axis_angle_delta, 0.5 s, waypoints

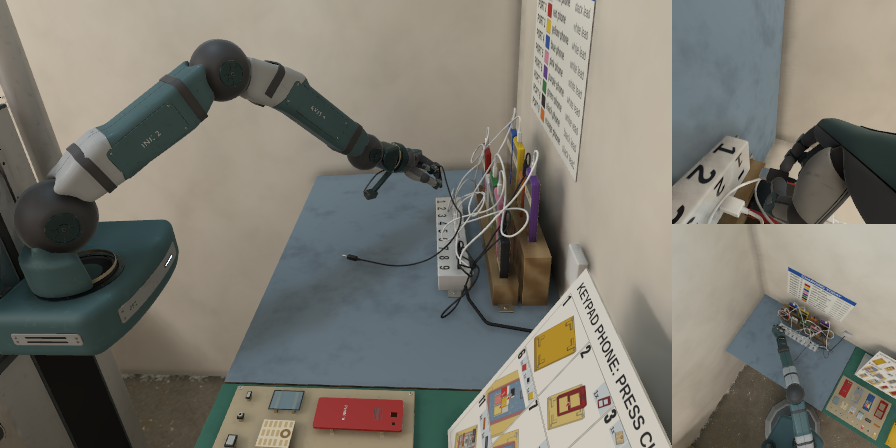R 649 512 91, 82 2 -58, 2 100 6, 4, tips 19 33 107, 19 58 108, 6 45 63. Base. Camera 611 -655 606, -17 87 -46, 99 13 -11

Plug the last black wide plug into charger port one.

position: 2.7 0.7 -2.6; rotation: -0.58 -0.78 0.26 3.1; gripper: 0.0; thumb: 0.1 2.0 -1.2; index: 0.3 -1.9 -1.3; middle: 0.0 0.0 0.1
base: 0.0 0.0 0.0
